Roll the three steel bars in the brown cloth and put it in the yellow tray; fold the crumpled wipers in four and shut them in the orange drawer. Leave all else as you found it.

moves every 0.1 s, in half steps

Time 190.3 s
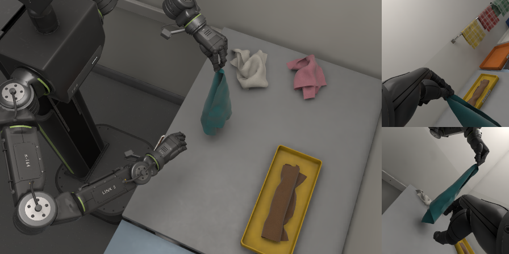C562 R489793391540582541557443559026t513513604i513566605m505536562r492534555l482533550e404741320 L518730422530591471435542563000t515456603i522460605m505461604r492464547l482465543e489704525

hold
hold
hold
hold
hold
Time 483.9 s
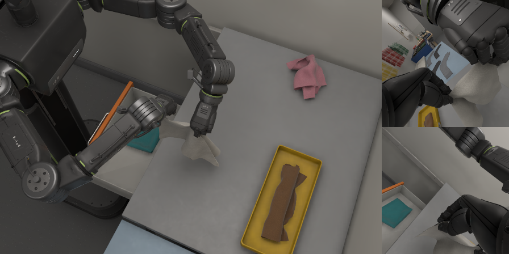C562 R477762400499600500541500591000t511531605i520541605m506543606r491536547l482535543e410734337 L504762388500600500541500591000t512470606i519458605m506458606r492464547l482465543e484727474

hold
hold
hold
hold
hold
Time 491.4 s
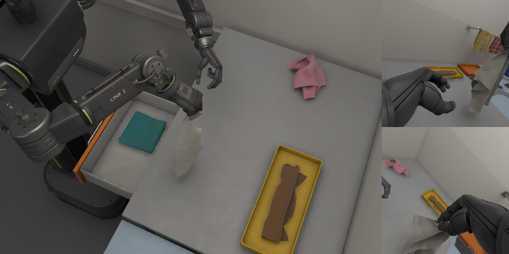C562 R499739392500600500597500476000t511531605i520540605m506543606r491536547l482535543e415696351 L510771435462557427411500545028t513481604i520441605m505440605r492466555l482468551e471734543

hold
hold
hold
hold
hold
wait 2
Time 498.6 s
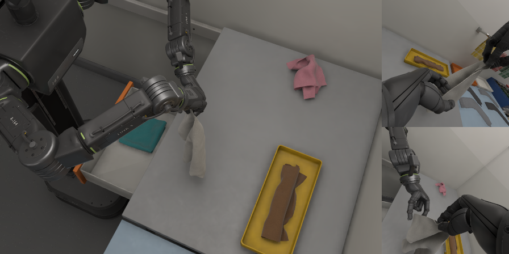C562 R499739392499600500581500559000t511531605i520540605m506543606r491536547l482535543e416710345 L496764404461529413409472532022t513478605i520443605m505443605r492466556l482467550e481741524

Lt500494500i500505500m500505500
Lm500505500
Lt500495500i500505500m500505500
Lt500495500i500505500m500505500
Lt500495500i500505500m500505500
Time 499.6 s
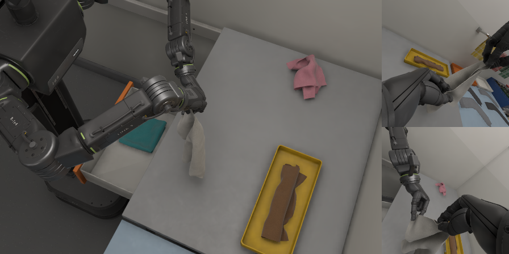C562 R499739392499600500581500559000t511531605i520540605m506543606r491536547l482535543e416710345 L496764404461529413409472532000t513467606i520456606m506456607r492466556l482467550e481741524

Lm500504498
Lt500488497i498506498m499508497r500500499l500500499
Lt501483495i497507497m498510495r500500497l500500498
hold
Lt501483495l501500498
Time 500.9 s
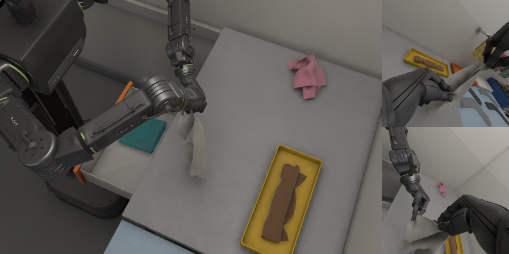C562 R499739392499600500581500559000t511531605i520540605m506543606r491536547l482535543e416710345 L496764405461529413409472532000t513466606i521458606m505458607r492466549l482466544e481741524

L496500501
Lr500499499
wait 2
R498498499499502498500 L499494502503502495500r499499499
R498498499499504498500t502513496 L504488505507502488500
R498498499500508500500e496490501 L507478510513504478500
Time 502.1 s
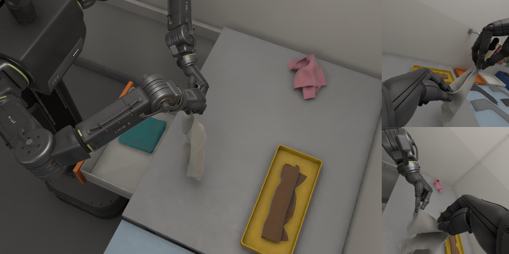C562 R499739392500600500587500550000t511531605i520541605m506543606r491536547l482535543e415708344 L499758409468552420406493533000t512466606i521458606m505458607r491464547l482465543e481731526

R499500496500516500500i499496498 L513462515522506461500e499452498
R501498496500516500500 L513462515522506461500
R501498498500516500500 L514460513523506463500
R501496498498518499500 L515458510526504468500
R501496498498518499500 L517456508532502474500
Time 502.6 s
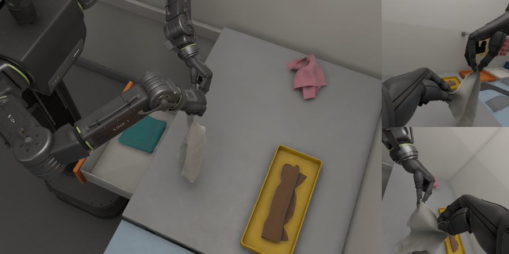C562 R500739391500600500592500539000t512532605i520541605m506543606r491536547l482535543e414707345 L503751412481570431408511537000t512466606i521458606m505458607r491464547l482465543e481723526

R501496498499518498500 L516452504538502481500
R501496498500518500500 L517450502542500486500
R501494498500518500500 L516448498545500490500
R501494498500518500500 L516448498545498490500e500428446
R501494498500520500500 L516448498545500490500e498430440
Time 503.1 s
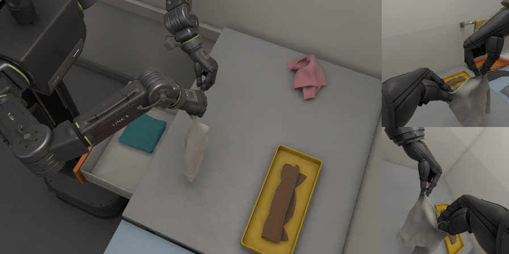C562 R501738390500600500596500528000t512532605i520541605m506543606r491536547l482535543e414705346 L507743412488588454409508540000t512466606i521458606m505458607r491464547l482465543e481710519

R504494499500520500500 L516448498545500490500e496434439
R504494499500520500500 L516448498545500490500e494440433
R504494499500518500500 L517448495545498490500e491444430
R503494497499518498500 L515450496543498490500e488448428
R501494498499516498500 L513458496537498492500e487454437
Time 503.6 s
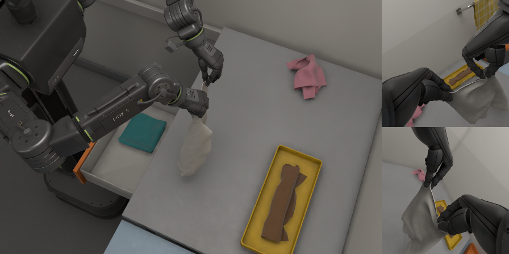C562 R502737390500600500599500515000t512532605i520541605m506543606r491536547l482535543e415702347 L511733413494598482409502541000t512466606i521458606m505458607r491464547l482465543e479698507

R499494498500512500500 L510466497529500494500e486460450
R500496500498508501500 L504476499
L501486502510500497500
hold
hold
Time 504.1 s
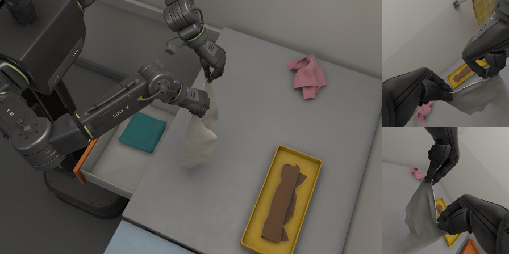C562 R503737390500600500599500511000t513532605i520541605m506543606r491536547l482535543e415701348 L512730413496600492409499541000t513466606i521458606m505458607r491464547l482465543e477692501

hold
L498498501
R496500499
Rm499495497
Rt500507498i499499500m499498498r500500501l500500501
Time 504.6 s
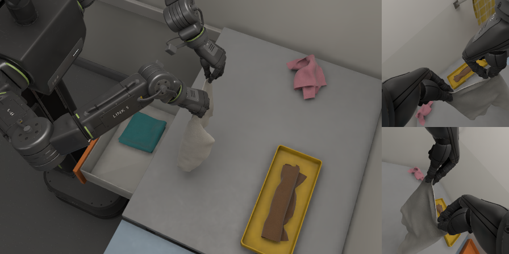C562 R503737390500600500599500511000t513532605i521541605m506543606r491536547l482535543e415701348 L513730413496600492409500541000t513466606i521458606m505458607r491464547l482465543e477692501

Rt500497499i500509501m499508499r501497503l501499503
Rt499488500i500516501m499515500r500498505l501498506
Rt499486500i500517500m499515500r500498507l500499504
Rt500488500i499513499m500511500
Ri499506499m500504500l500500501
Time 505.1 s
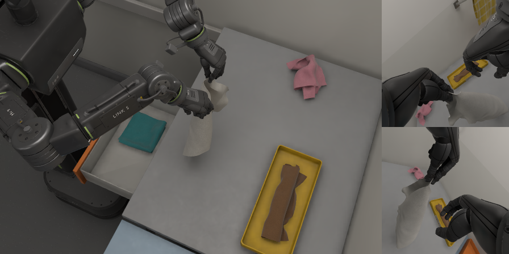C562 R503737390500600500599500511027t513520604i520559605m505559605r491533554l482533548e415701348 L513730413496600492409500541000t513466606i521458606m505458607r491464547l482465543e477692501

Rt500498500l500500501
Rr500501501
Ri500499500l500500501
hold
Rl501500501
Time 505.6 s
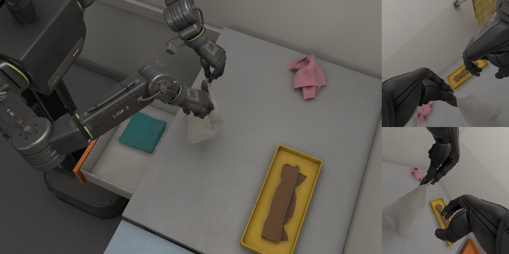C562 R503737390500600500599500511028t512519604i520559605m505560605r491534555l482533549e415701348 L513730413496600492409500541000t513466606i521458606m505458607r491464547l482465543e477692501

hold
hold
hold
hold
R499498502
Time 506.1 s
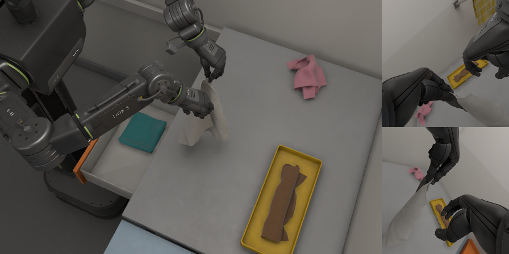C562 R503737390500600500599500511028t512519604i520559605m505560605r491534556l482533550e415701348 L513730413496600492409500541000t513466606i521458606m505458607r491464547l482465543e477692501

hold
hold
R497500503
hold
hold
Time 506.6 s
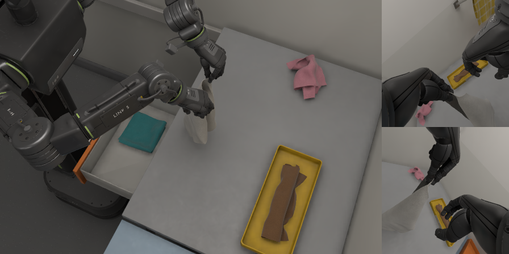C562 R503737390500600500599500511028t512519604i520559605m505560605r491534556l482533550e415701348 L513730413496600492409500541000t513466606i521458606m505458607r491464547l482465543e477692501

hold
R498498501
hold
R496494493504502501500
R491490484511504501500
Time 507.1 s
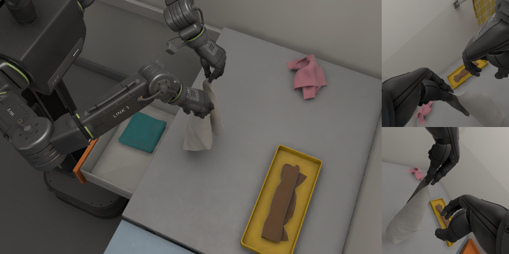C562 R503737390499600501599500510028t512519604i520559605m505560605r491534556l482533550e415701348 L513730413496600492409500541000t513466606i521458606m505458607r491464547l482465543e477692501

R486486464519510501500
R479482448527514501500
R475492434534516501500
R475512432539516499500
R476534436541516499500e451548449
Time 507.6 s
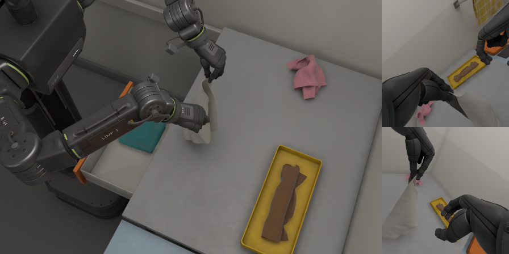C562 R499736380500598520600500501028t512519604i520559605m505560605r491534556l482533550e409705341 L513730413496600492409500541000t513466606i521458606m505458607r491464547l482465543e477692501

R478556442543514498500
R479568446543514498500
R477574448543514498500
R478578452541514499500
R480580458541514499500
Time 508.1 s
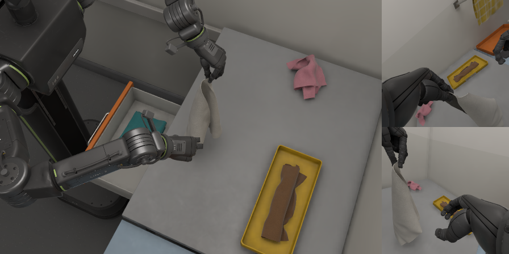C562 R496747371504589545600500492028t512519604i520559605m505560605r491534556l482533550e399718331 L513730413496600492409500541000t513466606i521458606m505458607r491464547l482465543e477692501

R485590469541512497500
R491600482542510495500
R495610497542508495500e483584492
R500618506542508495500e489584499
R501620512542508495500
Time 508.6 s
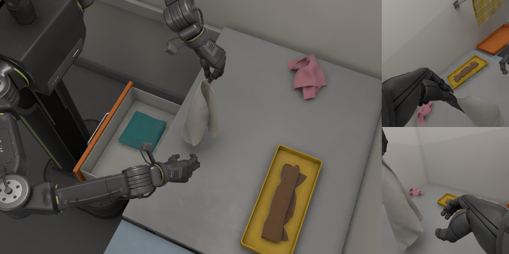C562 R495769368510571570599500486028t512519604i520559605m505559605r491534556l482533550e393733328 L513730412496600492409500541000t513466606i521458606m505458607r491464547l482465543e477692501

R502620514542508493500
R499608513536508494500
R499590513529508494500
R498562509520506497500
R500534506
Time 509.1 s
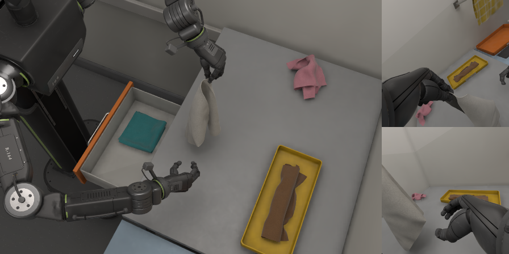C562 R495786370515555582598500482028t512519604i520559605m505559605r491534556l482533550e392750331 L513730412496600492409500541000t513466606i521458606m505458607r491464547l482465543e477692501

hold
R499504504502500499500
hold
hold
hold
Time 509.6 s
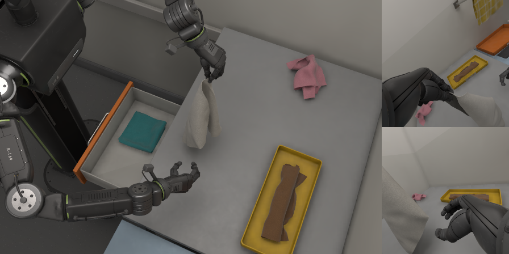C562 R495788371516553583598500481028t512519604i520559605m505559605r491534556l482533550e392753331 L513730412496600492409500541000t513466606i521458606m505458607r491464547l482465543e477692501

hold
hold
hold
hold
hold
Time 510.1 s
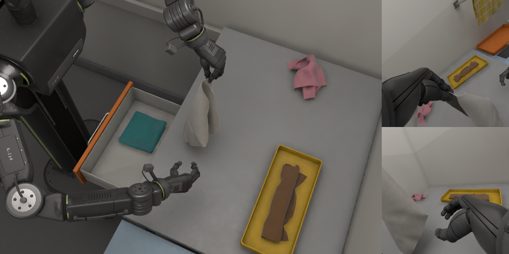C562 R495788371516553583598500481028t512519604i520559605m505559605r491534556l482533550e392753331 L513730413496600492409500541000t513466606i521458606m505458607r491464547l482465543e477692501

hold
hold
hold
hold
hold
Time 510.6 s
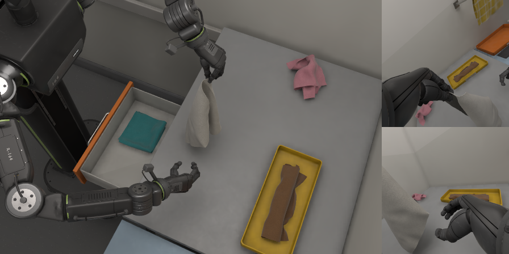C562 R495788371516553583598500481028t512519604i520559605m505559605r491534556l482533550e392753331 L513730412496600492409500541000t513466606i521458606m505458607r491464547l482465543e477692501

hold
hold
hold
hold
hold
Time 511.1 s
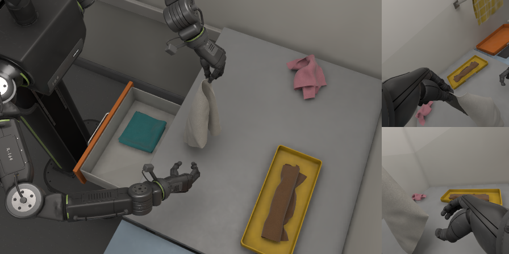C562 R495788371516553583598500481028t512519604i520559605m505559605r491534556l482533550e392753331 L513730412496600492409500541000t513466606i521458606m505458607r491464547l482465543e477692501

hold
hold
hold
hold
hold
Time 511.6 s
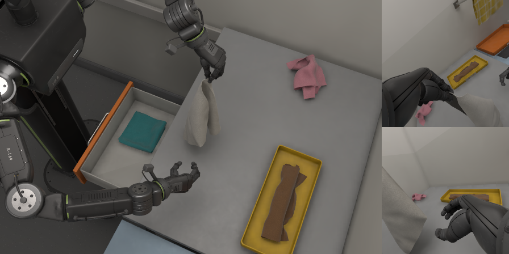C562 R495788371516553583598500481028t512519604i520559605m505559605r491534556l482533550e392753331 L513730412496600492409500541000t513466606i521458606m505458607r491464547l482465543e477692501

hold
hold
hold
hold
hold
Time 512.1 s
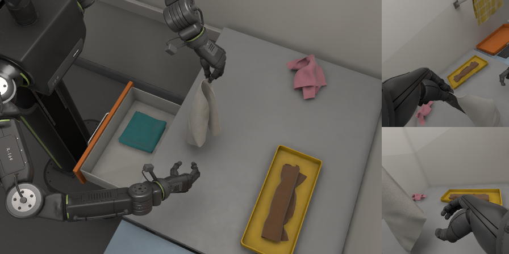C562 R495788371516553583598500481028t512519604i520559605m505559605r491534556l482533550e392753331 L513730412496600492409500541000t513466606i521458606m505458607r491464547l482465543e477692501

hold
hold
hold
hold
hold
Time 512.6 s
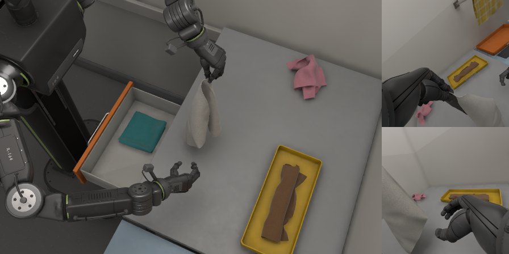C562 R495788371516553583598500481028t512519604i520559605m505559605r491534556l482533550e392753331 L513730412496600492409500541000t513466606i521458606m505458607r491464547l482465543e477692501

hold
hold
hold
hold
hold
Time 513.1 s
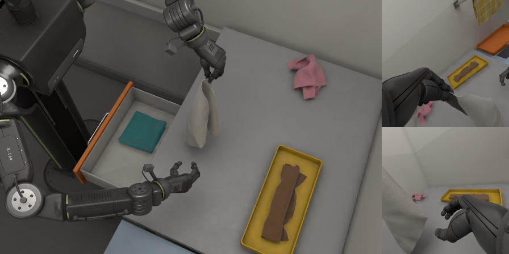C562 R495788371516553583598500481028t512519604i520559605m505559605r491534556l482533550e392753331 L513730412496600492409500541000t513466606i521458606m505458607r491464547l482465543e477692501

hold
hold
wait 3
L499498502499506498500
L499498502497516497500
L499498504496528495500
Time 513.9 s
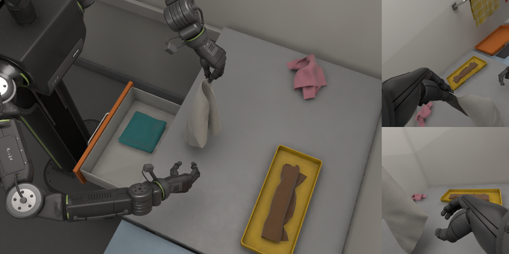C562 R495788371516553583598500481028t512519604i520559605m505559605r491534556l482533550e392753331 L513730412497600492410500543000t513466606i521458606m505458607r491464547l482465543e477693501

L500498506494538493500
L500498506493544491500
L500498506493548490500
L501500504493548490500e510528528
L501498504493548491500
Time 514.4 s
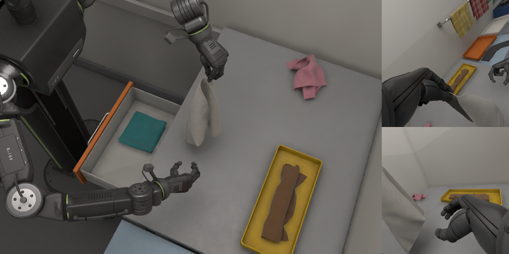C562 R495788371516553583598500481028t512519604i520559605m505559605r491534556l482533550e392753331 L513730413500599489428508569000t513466606i521458606m505458607r491464547l482465543e479698507

L501498504493548491500
L502498506492550492500
L502498506492550492500
L502500506491550490500
L501500504493548490500
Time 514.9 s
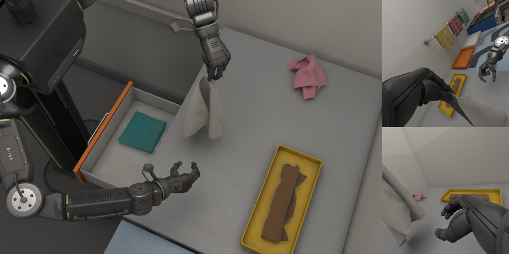C562 R496788371516553583598500481028t512519604i520559605m505559605r491534556l482533550e392752332 L514730413501599484452514587000t512466606i521458605m505458607r491464547l482465543e481704511

L501500504493548490500
L501498504493548491500e510532497
L501498504493550491500
L501498504493550491500
L499500504493550491500
